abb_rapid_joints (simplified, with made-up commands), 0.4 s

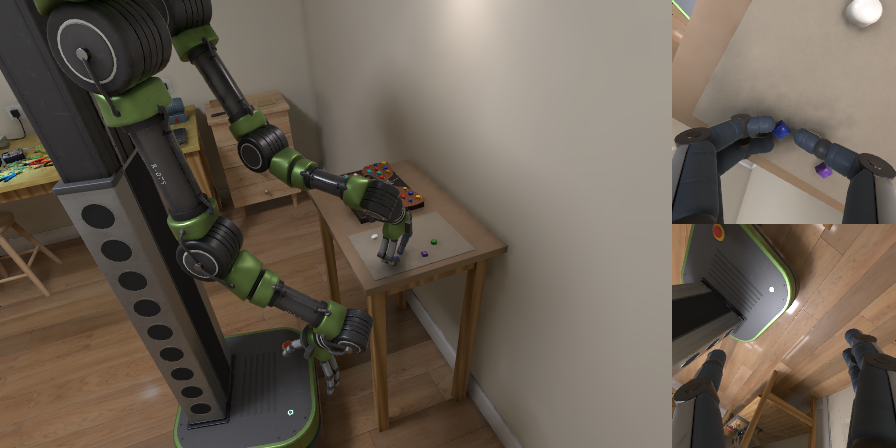R joints 17 0 57 15 -112 24, 257 -248 631, -29 8 -95, 73 -63 -28, 126, tips 0 -75 146, 12 74 147, -12 74 147. L joints -40 23 61 -40 -82 -91, 531 -61 791, 0 0 -100, 71 71 0, 18, tips 0 18 130, 12 -17 131, -12 -17 130. Torso joints 675. Base. Camera 329 -868 1505, 5 81 -58, 99 -12 -9
T_ROB_R: MoveAbsJ [17.1,0.0,57.2,15.2,-111.8,23.7], v10, fine, tool0;
T_ROB_R: g_MoveTo 126.1;
T_ROB_R: Set_thumb [0.0,-74.8,145.6];
T_ROB_R: Set_index [11.5,73.6,146.7];
T_ROB_R: Set_middle [-11.5,73.6,146.7];
T_ROB_L: MoveAbsJ [-39.6,22.9,61.4,-40.1,-81.9,-90.5], v10, fine, tool0;
T_ROB_L: g_MoveTo 17.8;
T_ROB_L: Set_thumb [0.0,18.2,129.9];
T_ROB_L: Set_index [11.5,-17.0,130.7];
T_ROB_L: Set_middle [-11.5,-16.6,130.1];
Set_torso [674.9];
Set_base [0.0,0.0,0.0];

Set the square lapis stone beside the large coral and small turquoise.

T_ROB_R: MoveAbsJ [17.1,0.1,57.1,15.2,-111.8,23.7], v10, fine, tool0;
T_ROB_L: MoveAbsJ [-39.5,23.5,58.7,-40.3,-80.2,-89.1], v30, fine, tool0;
T_ROB_L: Set_thumb [0.0,17.9,129.8];
T_ROB_L: Set_index [11.5,-16.4,130.4];
T_ROB_L: Set_middle [-11.5,-16.3,130.0];
Set_base [0.0,-0.1,0.0];
